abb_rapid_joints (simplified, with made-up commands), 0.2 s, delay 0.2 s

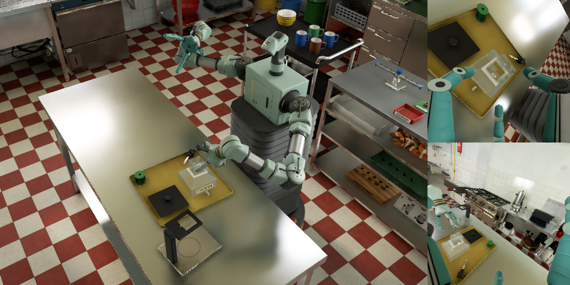R joints 75 59 -6 137 -127 92 -66, 417 -229 511, 83 55 -7, 53 -82 -21, 142, tips 0 -109 127, 96 55 129, -95 55 129. L joints 69 45 -47 101 -112 101 -77, 523 150 200, 13 -63 -77, -18 -78 61, 97, tips 0 57 147, 49 -28 147, -49 -28 147. Torso joints 355. Base. Camera 1200 1250 1453, -41 -63 -66, -84 55 0
T_ROB_R: MoveAbsJ [74.6,59.1,-6.4,137.3,-126.9,92.5,-65.6], v10, fine, tool0;
T_ROB_R: g_MoveTo 142.1;
T_ROB_R: Set_thumb [0.0,-108.6,127.2];
T_ROB_R: Set_index [95.5,55.4,128.7];
T_ROB_R: Set_middle [-95.5,55.4,128.7];
T_ROB_L: MoveAbsJ [69.4,45.3,-47.4,101.4,-112.4,100.9,-77.0], v10, fine, tool0;
T_ROB_L: g_MoveTo 96.8;
T_ROB_L: Set_thumb [0.0,56.7,146.5];
T_ROB_L: Set_index [48.9,-27.8,146.9];
T_ROB_L: Set_middle [-48.9,-27.8,146.9];
Set_torso [355.3];
Set_base [0.0,0.0,0.0];

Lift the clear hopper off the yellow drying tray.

T_ROB_R: MoveAbsJ [74.7,59.1,-6.4,137.3,-126.9,92.5,-65.6], v10, fine, tool0;
T_ROB_R: Set_thumb [0.0,-108.5,127.3];
T_ROB_R: Set_index [95.9,54.6,129.0];
T_ROB_R: Set_middle [-95.9,54.6,129.0];
T_ROB_L: MoveAbsJ [74.1,39.3,-54.3,90.6,-112.5,108.1,-76.9], v300, fine, tool0;
T_ROB_L: g_MoveTo 97.1;
T_ROB_L: Set_thumb [0.0,56.4,146.4];
T_ROB_L: Set_index [49.3,-27.9,146.8];
T_ROB_L: Set_middle [-49.3,-27.9,146.9];
